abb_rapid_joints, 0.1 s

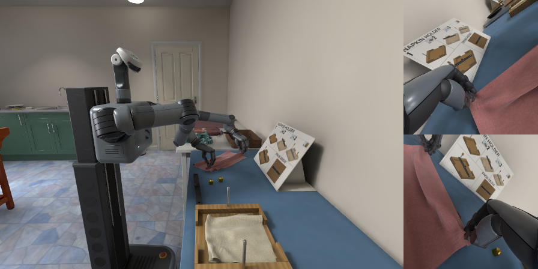R joints 106 -3 -105 93 63 -88 132, 440 202 47, 15 -14 -98, 97 -17 17, 0, tips 17 35 123, 24 48 124, 6 50 125, -13 47 121. L joints 50 69 -53 56 134 -55 -72, 662 443 45, 18 -16 -97, -66 71 -24, 0, tips 17 -47 120, 24 -58 125, 6 -56 125, -13 -51 121. Torso joints 600. Base. Camera 460 -875 502, -6 97 -25, 100 6 0
T_ROB_R: MoveAbsJ [105.7,-3.1,-104.6,93.0,62.7,-88.3,132.3], vmax, fine, tool0;
T_ROB_R: g_MoveTo 0.0;
T_ROB_R: Set_thumb [16.5,35.3,123.1];
T_ROB_R: Set_index [23.5,47.8,123.9];
T_ROB_R: Set_middle [5.6,49.9,125.0];
T_ROB_R: Set_ring [-12.6,47.5,120.9];
T_ROB_L: MoveAbsJ [50.1,69.3,-52.5,55.5,133.5,-54.9,-72.0], vmax, fine, tool0;
T_ROB_L: g_MoveTo 0.0;
T_ROB_L: Set_thumb [16.8,-46.6,120.2];
T_ROB_L: Set_index [24.4,-57.7,124.9];
T_ROB_L: Set_middle [5.6,-56.4,124.7];
T_ROB_L: Set_ring [-12.9,-50.8,121.2];
Set_torso [600.3];
Set_base [0.0,0.0,0.0];

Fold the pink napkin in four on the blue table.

T_ROB_R: MoveAbsJ [101.3,-3.8,-105.1,91.6,58.8,-89.7,132.1], vmax, fine, tool0;
T_ROB_R: Set_thumb [20.7,66.8,108.4];
T_ROB_R: Set_index [22.5,30.9,115.6];
T_ROB_R: Set_middle [5.6,39.4,119.1];
T_ROB_R: Set_ring [-13.0,47.4,120.9];
T_ROB_L: MoveAbsJ [49.3,67.7,-52.3,53.8,133.6,-54.4,-73.7], vmax, fine, tool0;
T_ROB_L: Set_thumb [20.8,-67.5,109.2];
T_ROB_L: Set_index [22.5,-38.9,116.7];
T_ROB_L: Set_middle [5.6,-47.0,120.4];
T_ROB_L: Set_ring [-13.0,-50.7,121.2];
